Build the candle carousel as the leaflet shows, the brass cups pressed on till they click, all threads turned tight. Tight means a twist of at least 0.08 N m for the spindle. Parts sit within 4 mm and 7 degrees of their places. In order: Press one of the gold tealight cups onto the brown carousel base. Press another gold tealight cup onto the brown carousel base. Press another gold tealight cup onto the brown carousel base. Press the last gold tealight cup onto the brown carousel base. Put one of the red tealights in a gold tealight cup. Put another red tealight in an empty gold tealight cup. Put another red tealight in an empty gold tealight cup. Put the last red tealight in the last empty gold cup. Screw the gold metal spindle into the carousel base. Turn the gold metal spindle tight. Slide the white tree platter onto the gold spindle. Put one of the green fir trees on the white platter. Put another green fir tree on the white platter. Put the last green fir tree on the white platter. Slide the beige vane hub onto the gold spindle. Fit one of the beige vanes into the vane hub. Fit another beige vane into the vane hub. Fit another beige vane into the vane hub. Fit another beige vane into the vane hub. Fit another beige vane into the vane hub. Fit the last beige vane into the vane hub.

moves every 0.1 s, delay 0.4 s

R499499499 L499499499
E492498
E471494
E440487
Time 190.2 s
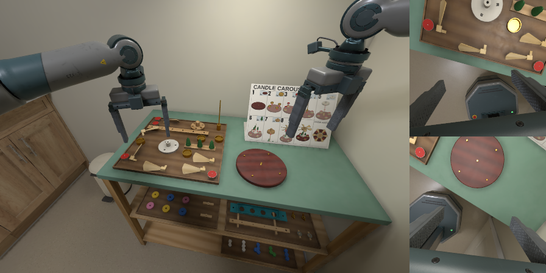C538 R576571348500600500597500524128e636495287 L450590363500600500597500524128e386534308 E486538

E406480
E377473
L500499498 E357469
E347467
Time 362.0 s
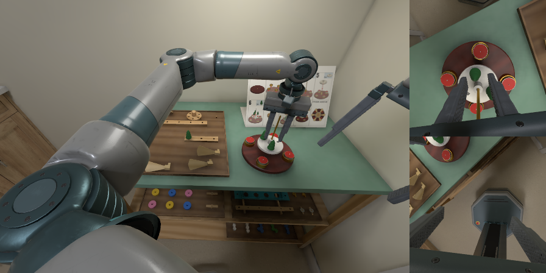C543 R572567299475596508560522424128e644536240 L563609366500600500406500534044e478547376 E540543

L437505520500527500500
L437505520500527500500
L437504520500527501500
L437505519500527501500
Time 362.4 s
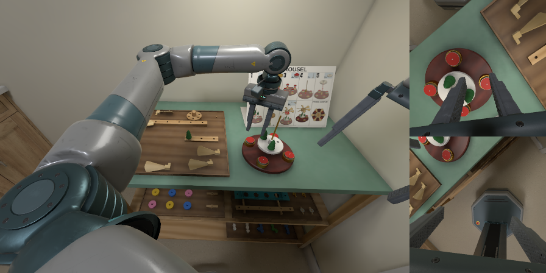C543 R572567299475596508560522424128e644536239 L546607372500600500415500553044e461546378 E540543

L438506520500528501500
L439509519500528501500e445505485
L439512520500527501500e447506483
L440517519500525501500e449506481
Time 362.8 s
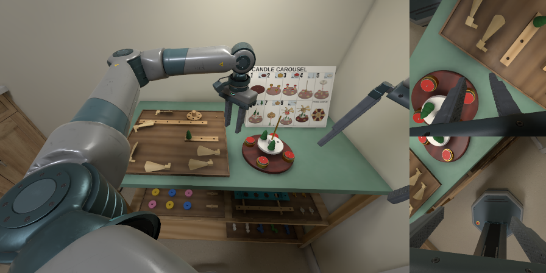C543 R572567299475596508560522424128e644536239 L527609378501600500433500574044e439549377 E540543

L442520518500522501500
L449522516500519500500
L456522514500517500500
L467519510500514500500
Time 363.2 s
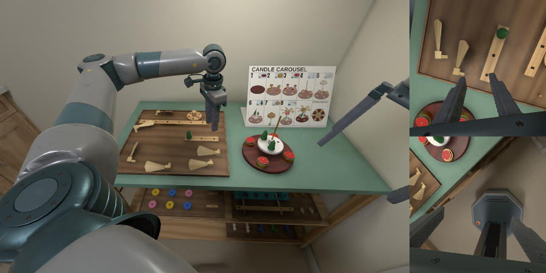C543 R572567299475596508560522423128e644536239 L504612386500600500463500593044e420552372 E540543

L477514507501510501500
L488507503501506501500
hold
L498500499500501500500
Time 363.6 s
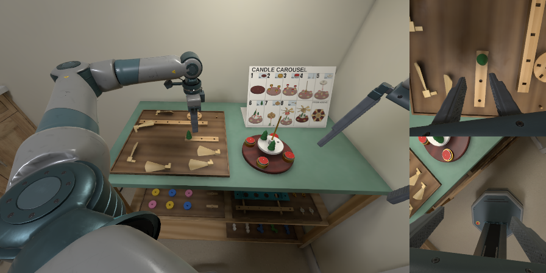C543 R572567299475596508560522424128e645536239 L486620392501600500486501599044e405554365 E540543

hold
hold
hold
hold
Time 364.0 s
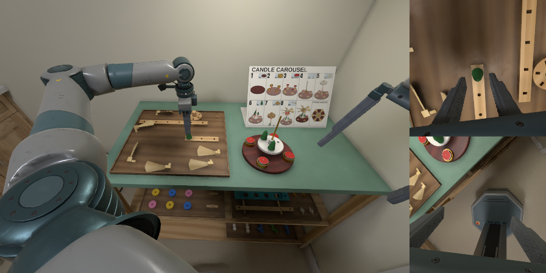C543 R572567299475596508560522423128e645536239 L480624394500600500495500600044e401555363 E540543

L501498499
hold
L502498498
L501498498
hold
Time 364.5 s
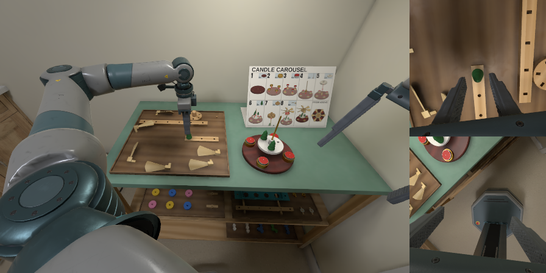C543 R572567299475596508560522423128e645536239 L480624394500600500496500600044e401555363 E540543

hold
L500507499
L500516499
L500526499
L501530499
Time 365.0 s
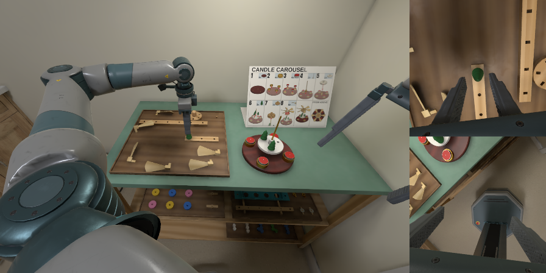C543 R572567299475596508560522423128e645536239 L480624394500600500496500600044e401555363 E540543

L500528498501500500500
L500522498
L500513498
L500505499500500500460
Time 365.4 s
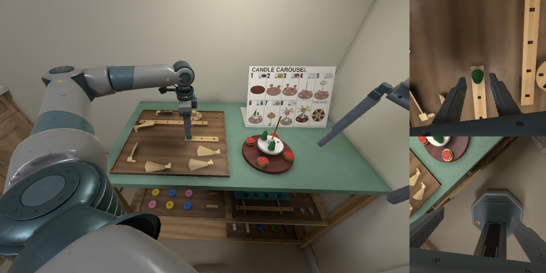C543 R572567299475596508560522423128e645536240 L480628394500600500496500600044e401557363 E540543

L501501499500500500460
L500499499500500500460
hold
L500497499
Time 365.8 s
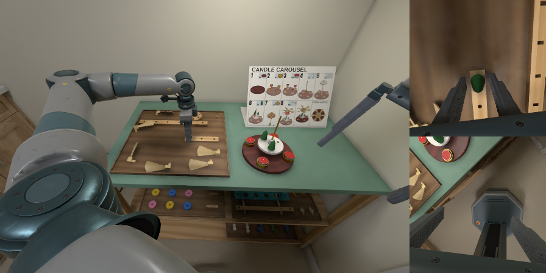C543 R572567299475596508560522423128e645536239 L480636394500600500496500600044e402559363 E540543

L500490499
L502481500500501500500
L510471503500508500500
L520465508500517500500e520490512
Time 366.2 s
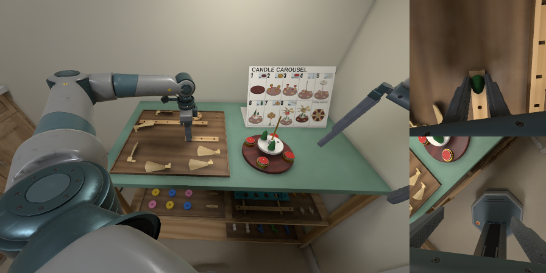C543 R572567299475596508560522423128e645536239 L480637394500600500496500600026e402559363 E540543

L533463514500528500500e533489518
L543462518500536500500e544488522
L552465516500539501500
L557469513501538500500
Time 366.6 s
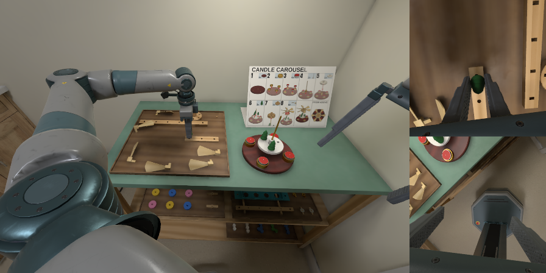C543 R572567299475596508560522423128e645536240 L482631395500600500500500600026e402558363 E540543

L558477506501537500500
L556482501501537500500
L553488497501539500500
L552491495501541500500
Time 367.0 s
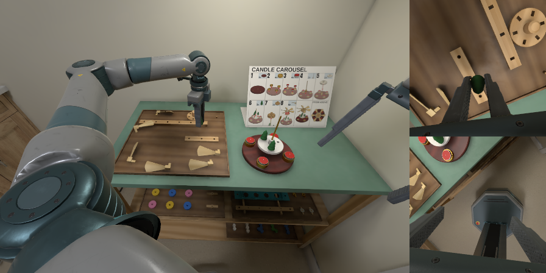C543 R572567299475596508560522423128e645536239 L496619400500600499539501592026e414554369 E540543

L553494493500542500500
L556496490500543500500e555497507
L560497488500543499500e558496505
L563498487501543499500
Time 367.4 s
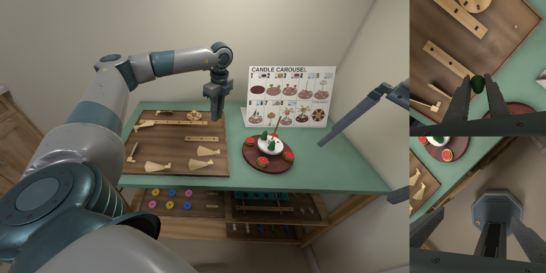C543 R572567299475596508560522423128e644536239 L513614402499600500571501571026e432552375 E540543

L564498486501543499500
L563498486501543500500
L559498485500543500500
L554499486500542500500
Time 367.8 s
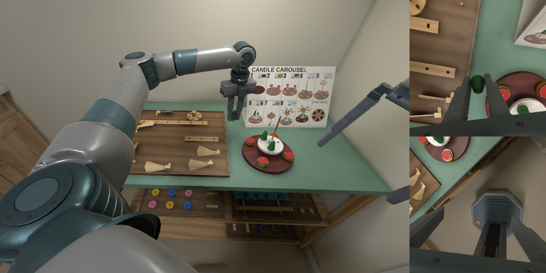C543 R572567299475596508560522423128e644536239 L534613399499600499597501523026e449551378 E540543

L547499486500542499500
L542499485501542499500
L541499480501541499500
L541499474501539499500
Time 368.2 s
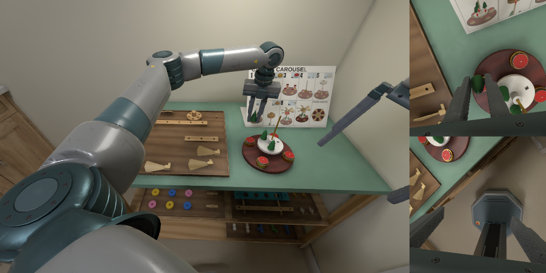C543 R572567299475596508560522423128e644536240 L552613395499600500598501479026e469550377 E540543

L535499466500535500500
L525499461500532500500
L512499464500525500500
L502499472500519499500
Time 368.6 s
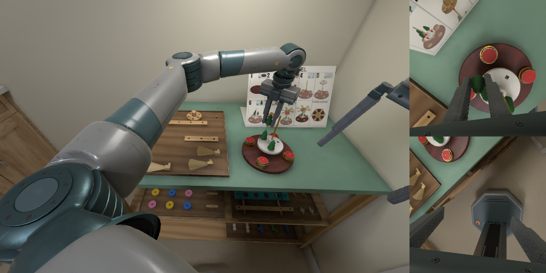C543 R572567299475596508560522423128e644536239 L569613389500600500573500431026e484550375 E540543

L498499483
L497499492
hold
hold
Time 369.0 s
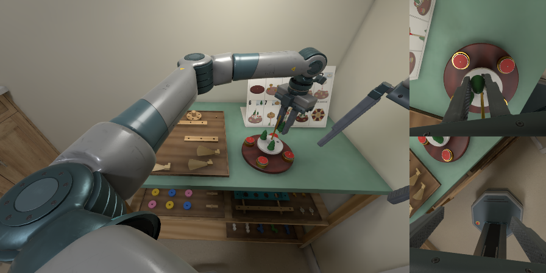C543 R572567299475596508560522424128e644536240 L577613378500600501544501410026e492550372 E540543

hold
hold
hold
L499499499500501500500
L498499500
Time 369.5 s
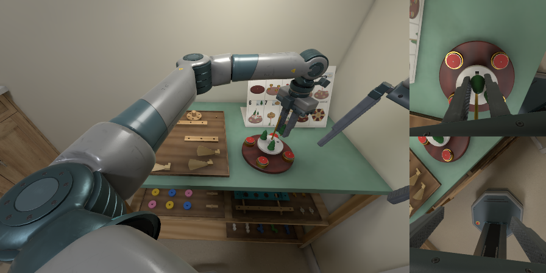C543 R572567299475596508560522424128e644536240 L577613375500600500539500408026e491551372 E540543

hold
hold
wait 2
L500507499
L500515499
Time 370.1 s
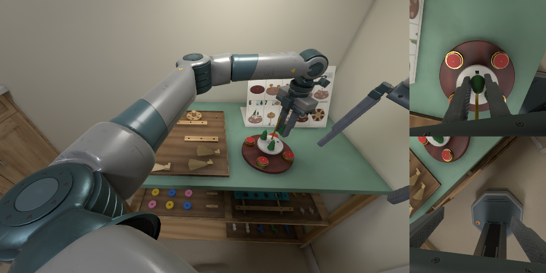C543 R572567299475596508560522424128e644536240 L577613375500600500538500408026e491551372 E540543

L500521499
L500520500
L499518500
L499516500
L499513499
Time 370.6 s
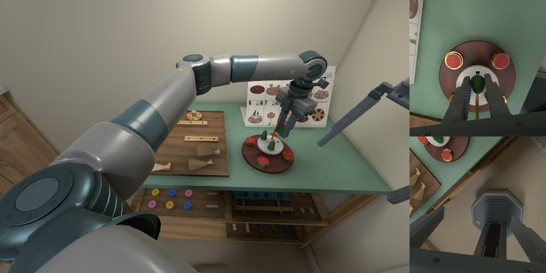C543 R572567299475596508560522424128e644536240 L577615375500600500538500408026e491552373 E540543

L499511499
L499507499
hold
hold
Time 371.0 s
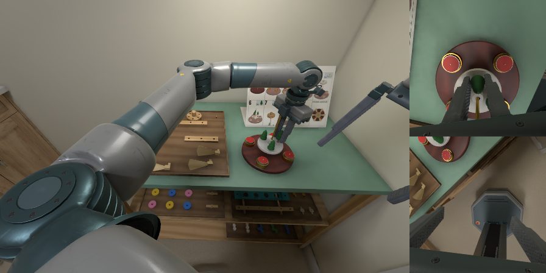C543 R572567299475596508560522423128e644536240 L577621376500600500538500408026e491555372 E540543

hold
hold
hold
hold
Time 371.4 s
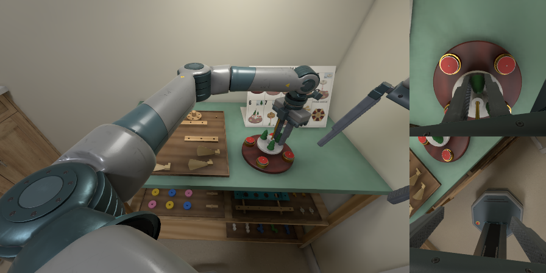C543 R572567299475596508560522424128e644536240 L577625375500600500538500408026e491557372 E540543

hold
L500499499500500500513
hold
hold
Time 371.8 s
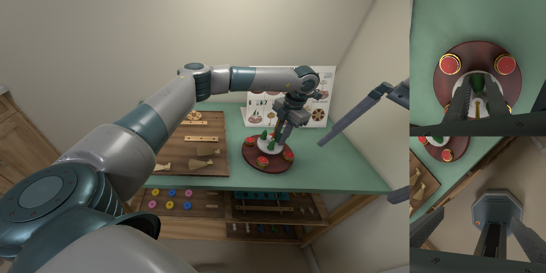C543 R572567299475596508560522424128e644536240 L577625376500600500538500408026e491557373 E540543

hold
L499497499
L499488499
L499477499
L499464500
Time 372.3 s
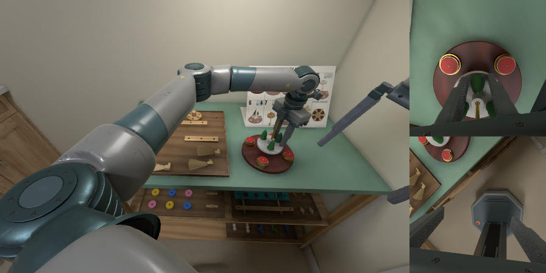C543 R572567299475596508560522424128e644536240 L577625375500600500538500408039e491557372 E540543

L500457504500499500516
L502454520500495500500
L502458536500492501500
L490466548500490500500
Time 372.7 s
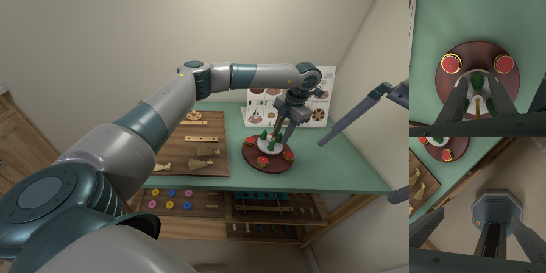C543 R572567299475596508560522423128e644536239 L577620375500600500538500408039e491556372 E540543

L474476551500489500500
L459485550501487500500
L449490546501484500500
L445494543501484500500
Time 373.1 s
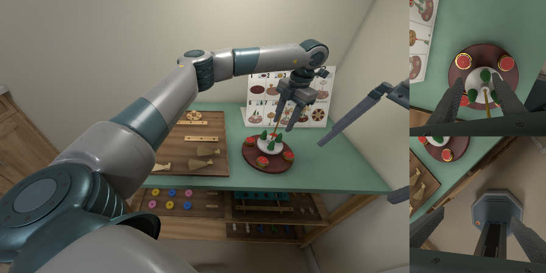C543 R572567299475596508560522424128e644536240 L577606383500600500543500410055e493548372 E540543

L443496540500484500500
L443498538500486500500e459500508
L442499537500487500500e459498506
L442499537500487500500
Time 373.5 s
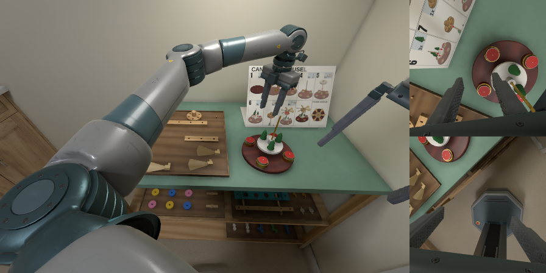C543 R572567299475596508560522424128e644536239 L564601399500600500557500418055e485545374 E540543

L442499537500487500500
L441500537500487501500
L441501536501486501500
L440504534501484501500
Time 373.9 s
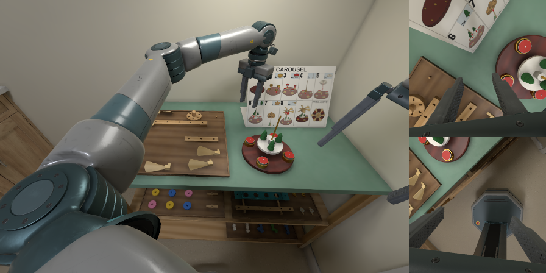C543 R572567299475596508560522423128e644536239 L545601413501600500570499428055e470545377 E540543

L440507531501483500500
L439513527500484500500
L439518522500487500500
L440525516500488500500
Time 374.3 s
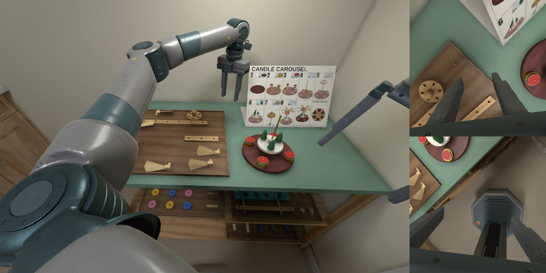C543 R572567299475596508560522424128e644536239 L526601425500600500580500440055e457545378 E540543

L442530511500489501500
L448533505500489501500
L455533500500490501500
L466527498501492500500
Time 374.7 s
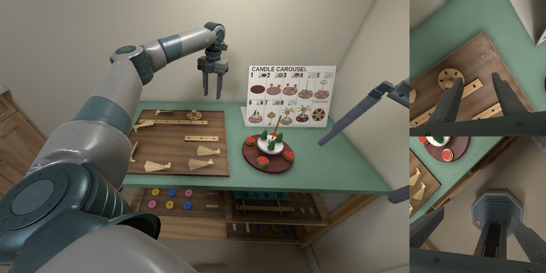C543 R572567299475596508560522424128e644536239 L506606435500600500589499455055e445547377 E540543

L477519497501495500500
L487510497500497500500
hold
hold
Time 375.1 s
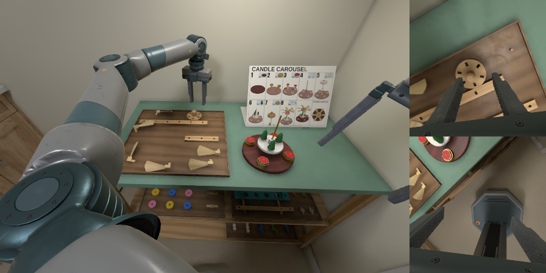C543 R572567299475596508560522424128e645536239 L489617437500600499594500467055e432552375 E540543

L500499499
hold
hold
L500506498501500500484
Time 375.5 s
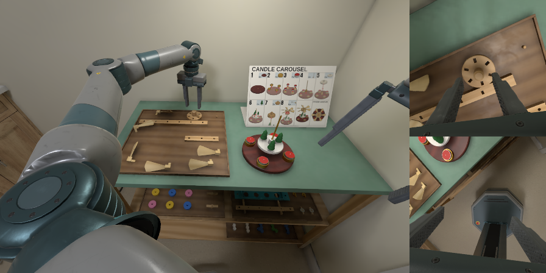C543 R572567299475596508560522424128e645536239 L484621436500600500595500470055e426555374 E540543

L501514498
L501523498
L502526499
L502524499
L501519498
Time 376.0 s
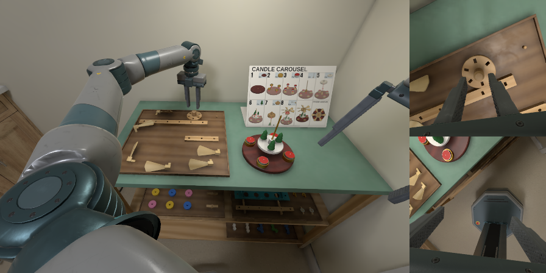C543 R572567299475596508560522423128e644536239 L484622436500600500595500470039e426555374 E540543

L500511498
hold
hold
hold
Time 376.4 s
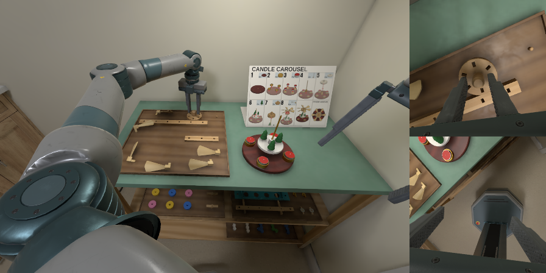C543 R572567299475596508560522423128e644536239 L485631436500600500595500470039e427558374 E540543

L500498499501500500461
hold
hold
L500499498500500500500
L501493498
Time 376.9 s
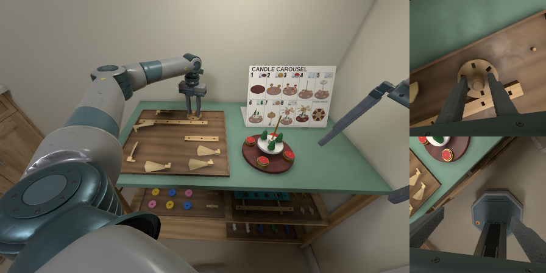C543 R572567299475596508560522424128e644536239 L485633436500600500595500470039e426559374 E540543

L501483498
L505468496e503486501
L510453491500501500500e505480502
L515443487500502500500
